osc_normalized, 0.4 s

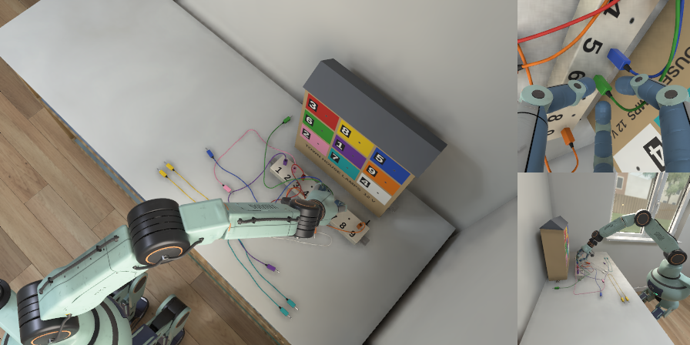R 606 -362 58, 59 -8 -80, 79 -11 60, 23, tips 0 -18 146, 18 12 146, -17 9 146. Base. Camera 143 -432 1284, 31 21 -92, 58 -81 1

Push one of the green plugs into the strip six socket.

[-0.182, 0.018, 0.192, -0.082, 0.102, 0.114, 0.66, 0.000, 0.000, 0.000, -0.004, -0.006, 0.003, -0.001, 0.006, 0.000, 0.000, 0.000, 0.000]
